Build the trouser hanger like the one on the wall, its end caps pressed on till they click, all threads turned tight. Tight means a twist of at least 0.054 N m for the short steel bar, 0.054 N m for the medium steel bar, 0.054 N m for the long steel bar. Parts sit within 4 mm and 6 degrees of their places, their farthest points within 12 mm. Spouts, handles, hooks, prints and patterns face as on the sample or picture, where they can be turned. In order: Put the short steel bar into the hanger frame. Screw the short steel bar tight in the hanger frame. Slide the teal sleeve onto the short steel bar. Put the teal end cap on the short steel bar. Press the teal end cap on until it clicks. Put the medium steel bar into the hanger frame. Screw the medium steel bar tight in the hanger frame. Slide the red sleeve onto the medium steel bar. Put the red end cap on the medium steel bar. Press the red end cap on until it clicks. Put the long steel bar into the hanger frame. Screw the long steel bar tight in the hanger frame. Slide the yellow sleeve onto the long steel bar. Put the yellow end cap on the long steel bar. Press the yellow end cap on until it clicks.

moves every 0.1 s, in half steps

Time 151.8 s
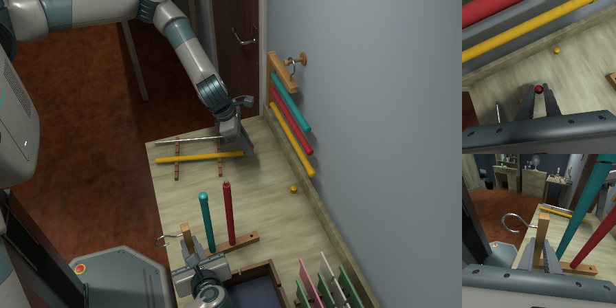C547 R459726389467545583593500537019e411685286 L503727469538593500499500400021e433627531

L478400402500522500500
L478400402500522500500
L478398402500522500500
L478398404500520500500
L478398404499520502500
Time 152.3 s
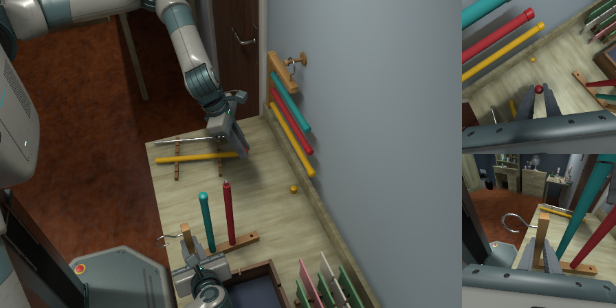C547 R459726389467545583593500537019e411685286 L499704446537593493482500402021e439615525

L476398403499522502500
L476398403499522502500
L476398403500522500500
L478398404500520500500e528434444
L476400403500522500500e526430437
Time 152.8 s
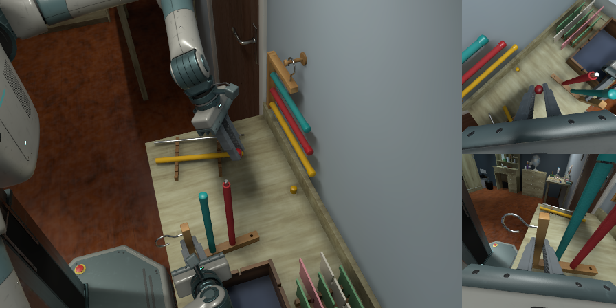C547 R459726389467545583593500537019e411685286 L494682426535593488467501406021e446602514

L476402403500520500500
L476410403500520500500
L476424403498516499500
L477442408498512499500
L479466419
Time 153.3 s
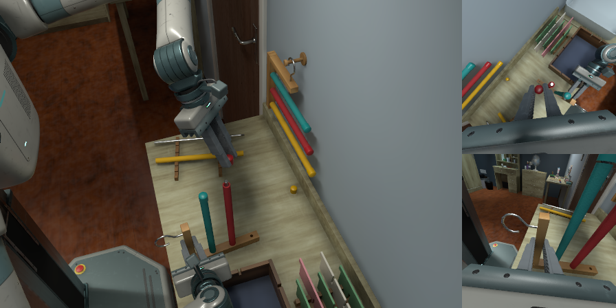C547 R459726389467544583593500537019e411685286 L490666405534593484456500410021e450590500

L482484435
L487500458
L491506476
L494508492
L496506499
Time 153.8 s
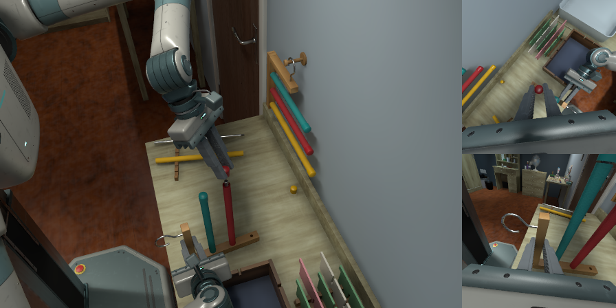C547 R459726389467545583593500537019e411685286 L488666398534593483455500411021e453590492

hold
hold
hold
L497506501
L497514501
L497522501
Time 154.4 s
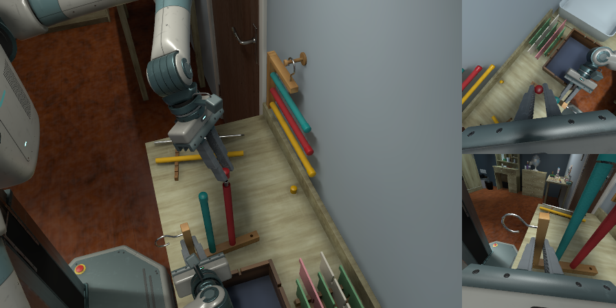C547 R459726389467545583593500537019e411685286 L488668398534593483455500411021e453591492

L497526503
L497526503
L497524503
L497520501
L497516501
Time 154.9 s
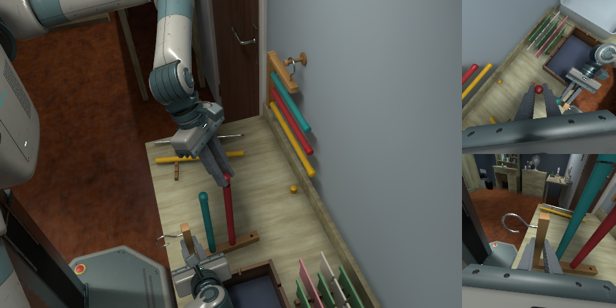C547 R459726389467545583593500537019e411685286 L488674398534593483455500411021e453594492

L497514501
L497512501
hold
hold
hold
L497502501500502500510
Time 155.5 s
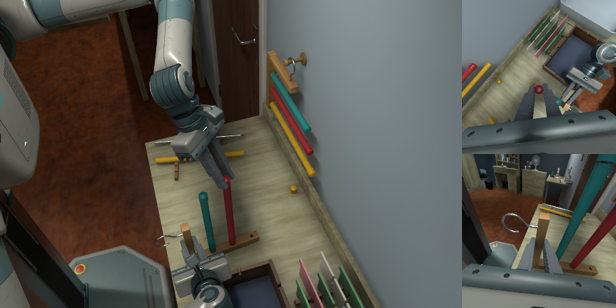C547 R459726389467545583593500537019e411685286 L488675398534593483455500411021e453596491

L497502501500502500509
hold
hold
L497496503503500503500
L497494503506498508500
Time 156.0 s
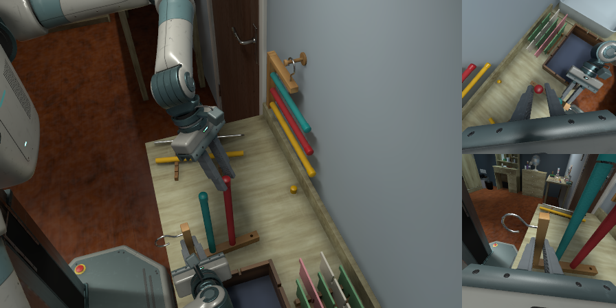C547 R459726389467545583593500537019e411685286 L488676398533593483454500411030e453596491

L497490503509498518500
L499484504514500528500
L497480503518500536500
L497476501521500539500
L496478501518500536500
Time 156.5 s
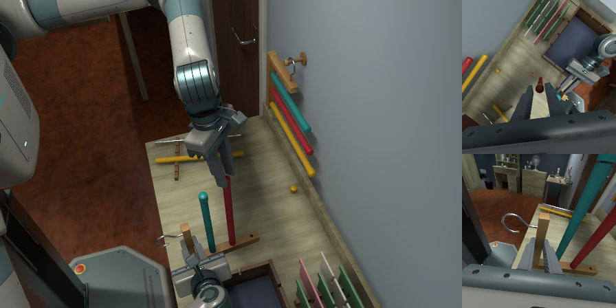C547 R459726389467545583593500537019e411685286 L488673398512599495455501411030e455593484

L496482501513500530500
L493486502510500520500
hold
hold
hold
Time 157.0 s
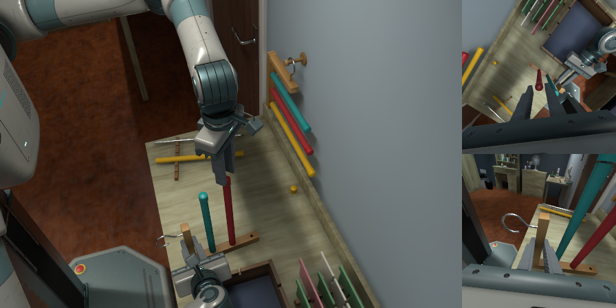C547 R459726389467545583593500537019e411685286 L488671398500600500455500411030e455593476

L499498502500500500470
hold
hold
hold
L495500503
L495504503
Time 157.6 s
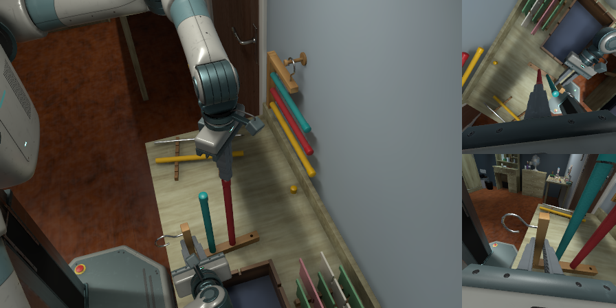C547 R459726389467545583593500537019e411685286 L488671398500600500454500411000e455593476

L497508503
L497512501
L497514501
L497518501
L497522501
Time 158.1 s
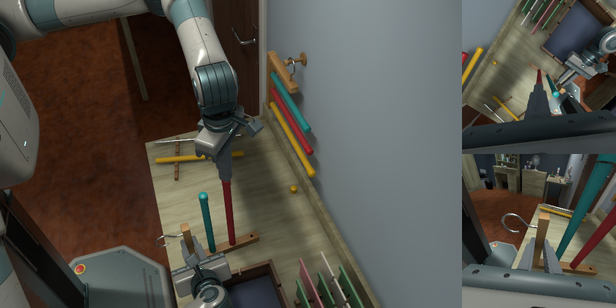C547 R459726389467545583593500537019e411685286 L488672398500600500455500411000e456594476

L497528501
L497532501
L497534501
L497536501
hold
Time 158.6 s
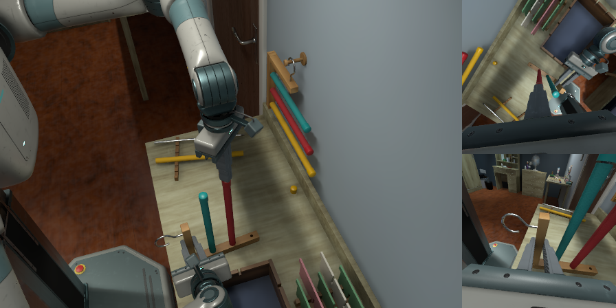C547 R459726389467545583593500537019e411685287 L488672398501600500455500411000e456594476

hold
L497528503
L497518503
L497500503500498500500
L496478505500496500516
L492456516499494497500
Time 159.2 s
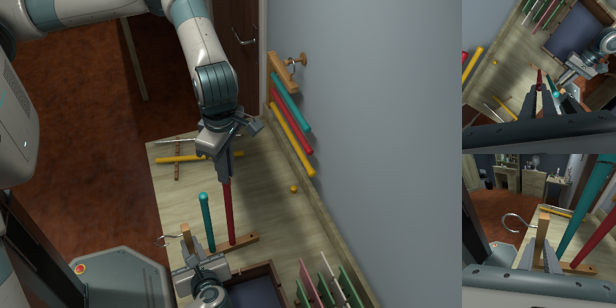C547 R459726389467544583593500537019e411685286 L488671398500600500456500410016e456594476

L487438533499492496500
L479450556498490493500
L474474576498488493500e484472579
L470510593499486491500e480490595
L466538605499486491500e476504602
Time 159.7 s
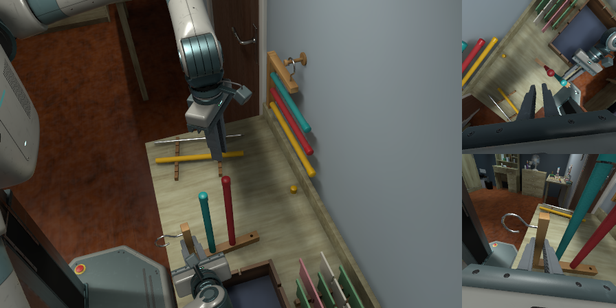C547 R459726389467545583593500537019e411685286 L484665412506600499463502407016e453587490

L463562608499486491500
L461574609498486493500
L461580609498486493500
L461584609498484493500
L463586610498484493500
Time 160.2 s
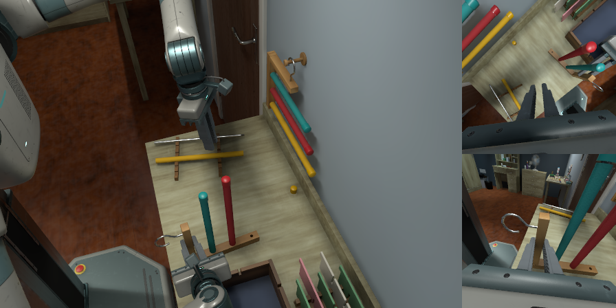C547 R459726389467545583593500537019e411685286 L477681435512599499474502404016e446593513

L463586610498486493500
L463586608499486491500
L461586607499486491500
L461584607499486491500
L463584610499486491500e431552586
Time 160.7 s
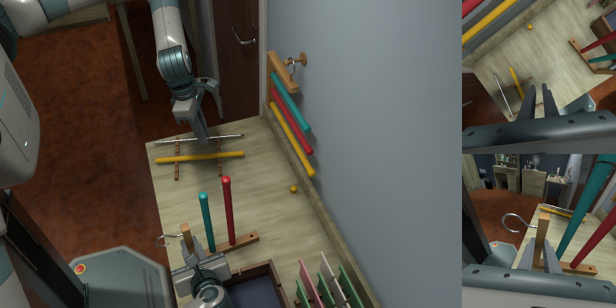C547 R459726389467545583593500537019e411685286 L469699457518598499484502401016e434605533

L463584610498486493500
L463584610498486493500
L463586610499486491500
L463586610499486491500
L463584610499484491500
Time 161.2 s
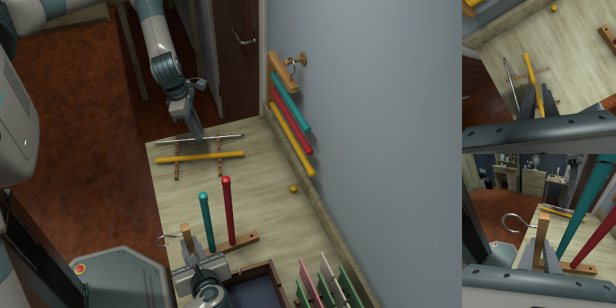C547 R459726389467545583593500537019e411685286 L462718480524597500494501400016e417617550

L463584608499484491500
L464582606499486491500e411542550
L465580602501486492500e418534544
L470568589500488494500
L473556573500490494500
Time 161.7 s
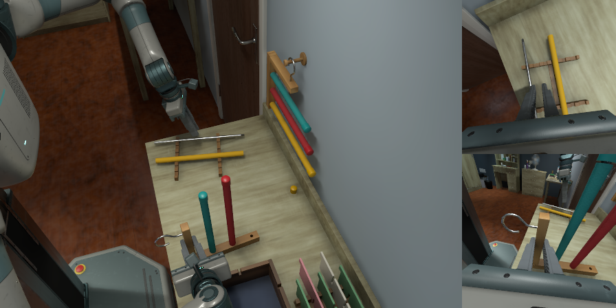C547 R459726389467545583593500537019e411685286 L456733500529596502504501400016e399625561

L480540552
L486526535499496496500
hold
L497504508
hold
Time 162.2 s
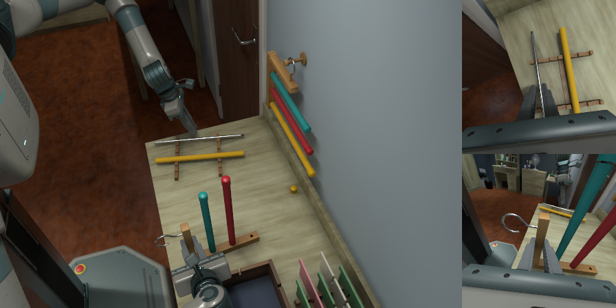C547 R459726389467545583593500537019e411685286 L454739507531595502507500400016e392628564

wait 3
L499500497
hold
hold
L499498497
hold
hold
L502508501
L506518502
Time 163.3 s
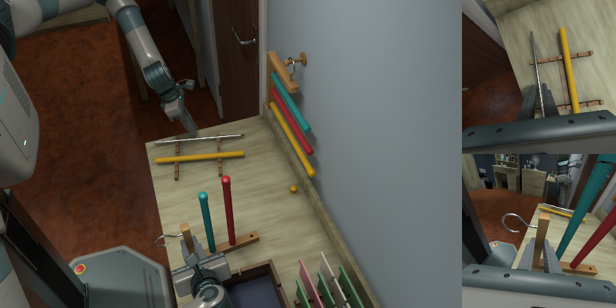C547 R459726389467545583593500537019e411685286 L454740507531595502507500400016e392628563

L510530501
L515538501
L515542501
L512542502
L508534501
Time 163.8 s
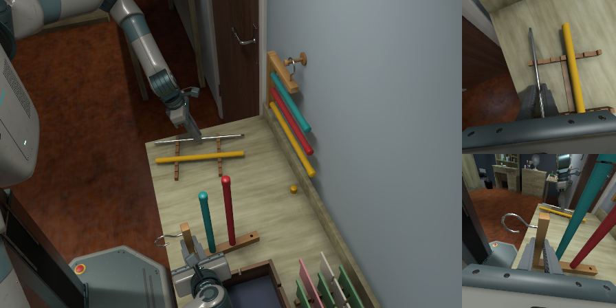C547 R459726389467545583593500537019e411685286 L457748507531595502507500400016e395633561

L506524502
L504514501
hold
hold
L498498499500500500484
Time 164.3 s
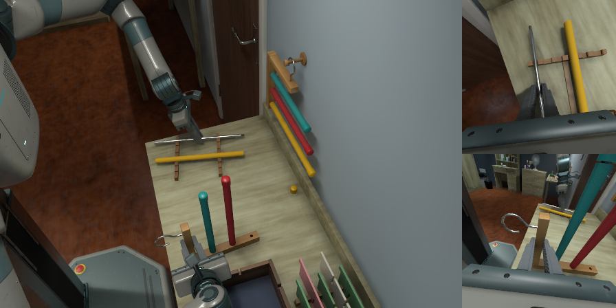C547 R459726389467545583593500537019e411685286 L458751507531595502507500400016e396635560

hold
hold
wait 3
L498490499
L499482497
L503468492497496501500
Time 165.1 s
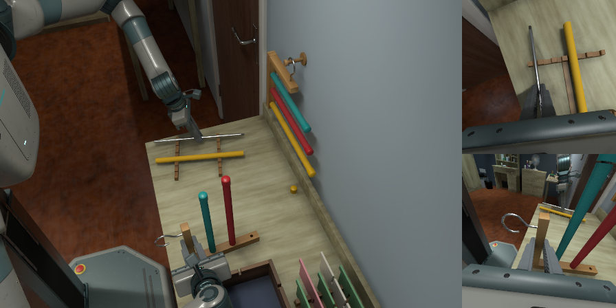C547 R459726389467545583593500537019e411685286 L458749507531595502507500400009e396634560

L504456482494494504500
L509448467489488509500e527464496
L516444453483482513500e534462493
L521444438475478517500
L525446426472474520500
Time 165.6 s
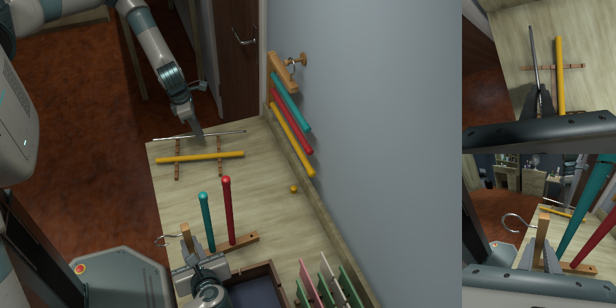C547 R459726389467545583593500537019e411685286 L460740500525597496517492402009e400628559

L527446420470472521500
L526446418467470523500
L528446419468470521500
L528448419468470521500
L528450417468470521500
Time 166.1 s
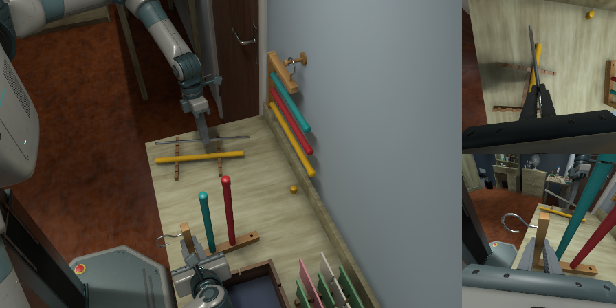C547 R459726389467545583593500537019e411685286 L467728482511596476542474413009e408625555

L530450417468470521500e536496476
L530452417468470521500e534502476
L530454419470472521500
L530454417468472521500
L530456419468470521500
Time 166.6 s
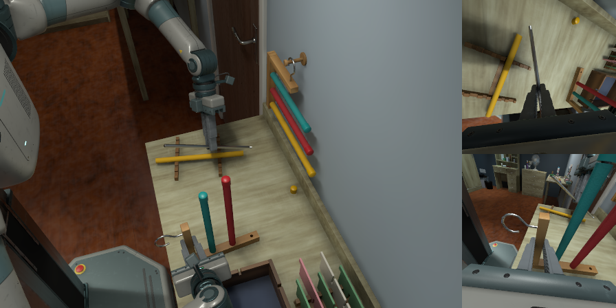C547 R459726389467545583593500537019e411685286 L474718464503590456564464432009e415626550

L530456417468470521500
L530458419468470521500
L531458420468470521500
L531460420468470521500
L531462420470470521500
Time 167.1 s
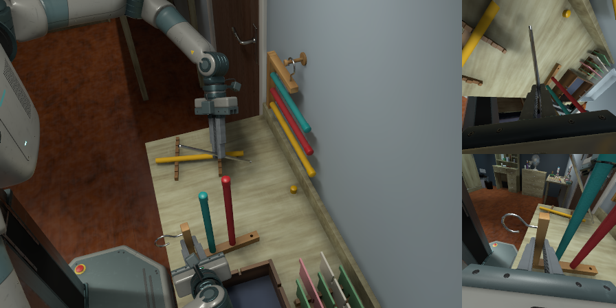C547 R459726389467545583593500537019e411685286 L480711449502579439580463454009e419631545

L534462419468470521500e521530469
L533464421468470521500
L535466421468470521500
L533472421470470521500
L535474421468470521500
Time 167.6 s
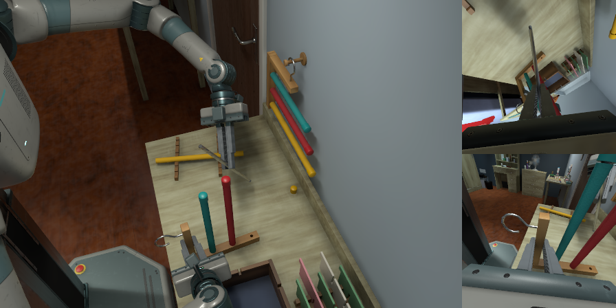C547 R459726389467545583593500537019e411685286 L488703431506562422594470483009e423638539

L533478421468470519500
L535482423468470519500
L535486423468470521500
L536490424470470521500
L536490426470470521500
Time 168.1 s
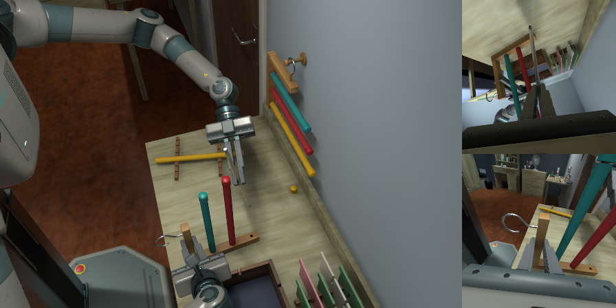C547 R459726389467545583593500537019e411685286 L496701414515545412598485509009e424649531

L535492427470470519500
L529496438473474516500
L526500450477478513500
L518504466484484509500
L509510480489490507500
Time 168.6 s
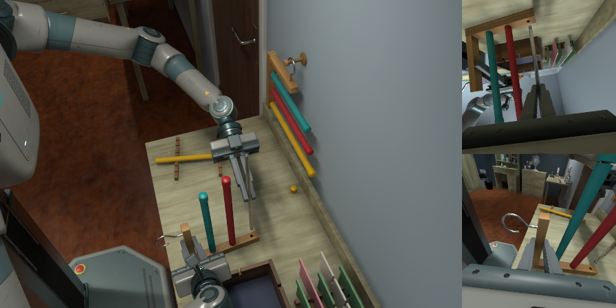C547 R459726389467545583593500537019e411685286 L502701403526532409596499526009e425659522

L503510491
L501510498
L497508501
L496506501
hold
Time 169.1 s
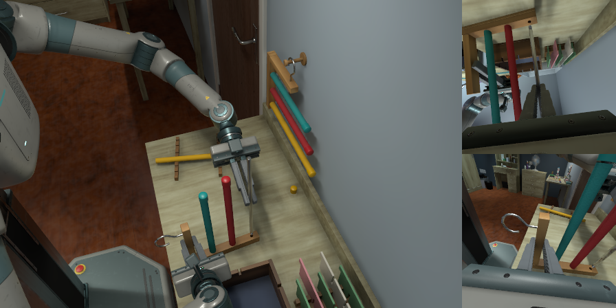C547 R459726389467545583593500537019e411685286 L502703402526531409596500528009e424662520

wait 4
L497496503
hold
hold
L497498503
hold
hold
L497504501
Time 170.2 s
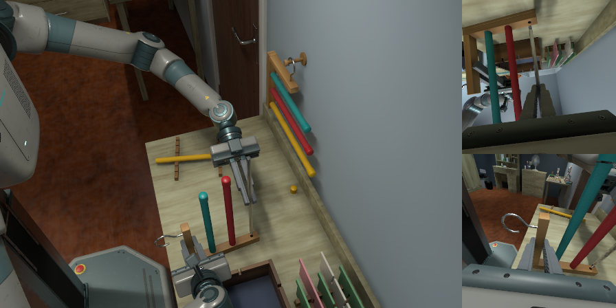C547 R459726389467545583593500537019e411685286 L502703402526531409596500528009e423663520

L498510499
L498514499
L498514499
L497514501e501506492
L497514501
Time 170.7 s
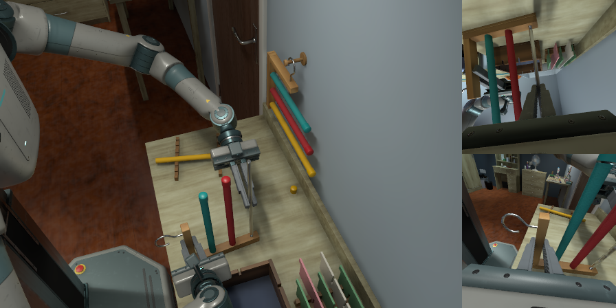C547 R459726389467545583593500537019e411685286 L502706402526531409596500528009e423664519

L497512501
L497510501
L497506501
hold
hold
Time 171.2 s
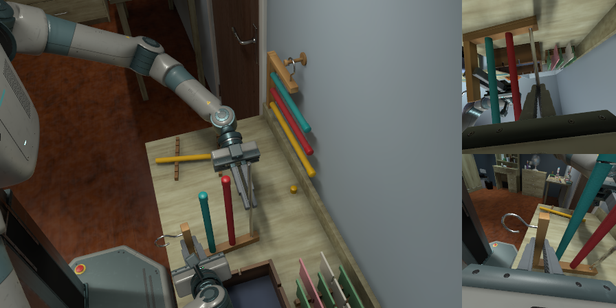C547 R459726389467545583593500537019e411685286 L502708402526531409596500528009e423665518

L498502499501506498500
L496502499501512498500
L496502499501524498500
L496502501501532498500
L494502500501538498500
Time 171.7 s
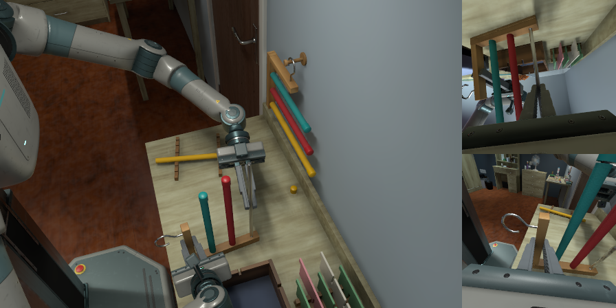C547 R459726389467545583593500537019e411685286 L502708402513531406599500514009e425665514

L494502500501540498500
L496502501501534498500
L496502501501526498515
hold
hold
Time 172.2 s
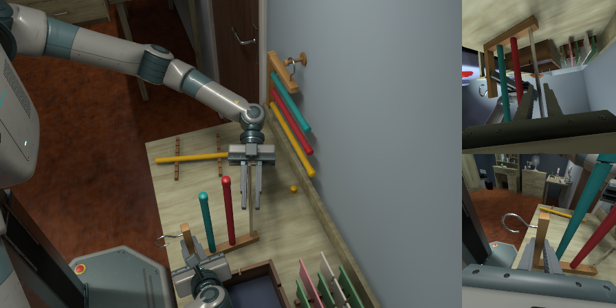C547 R459726389467544583593500537019e411685286 L502709402494531405600500494024e432663503

L497496503500502500500
L497496503
L497494501504500499500
L497488501511498499500
L497478501522494499500
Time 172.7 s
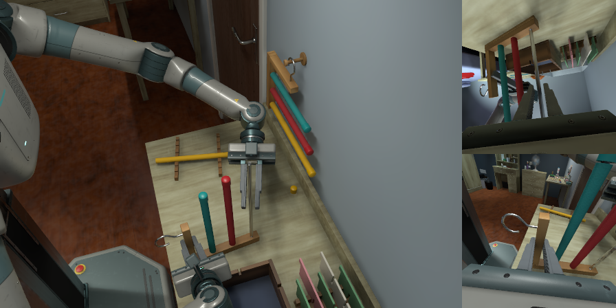C547 R459726389467545583593500537019e411685286 L502708402494533406600500494024e433662504

L499468502532490498500
L499462502539488498500
L499458504543488498500
L499456504544488500500
L499456504546488501500
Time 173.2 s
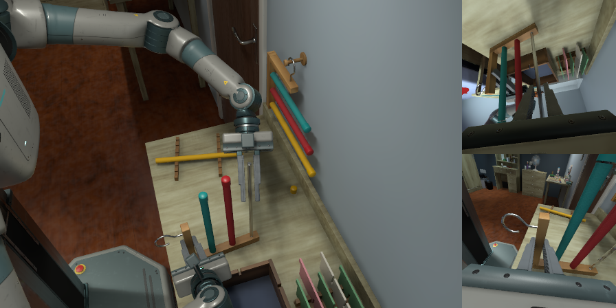C547 R459726389467545583593500537019e411685286 L502700402502560420600500502024e439642513

L499456504546488503500
L497456503546488503500e550344466
L498456506545488505500e544348452
L498454506545488505500
L497456508547488505500
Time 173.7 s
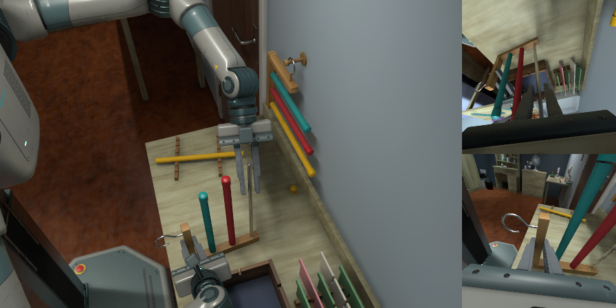C547 R459726389467545583593500537019e411685286 L502691402506582444599500511024e449610506

L497454508547486505500
L498456506546486507500
L498454506546486507500
L498454506545488509500
L498454506545488509500
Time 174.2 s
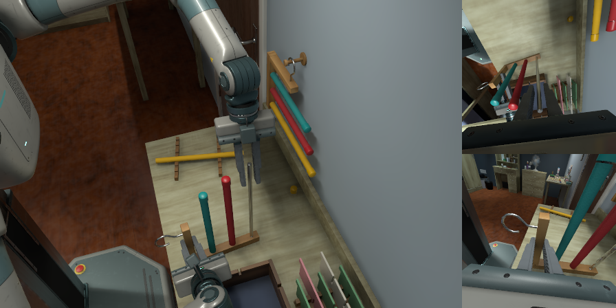C547 R459726389467545583593500537019e411685286 L502682403505596474598501521024e453587488

L496456505543488510500
L496458505541488510500
L496464505532492507500
L497474503523494506500
L497484503
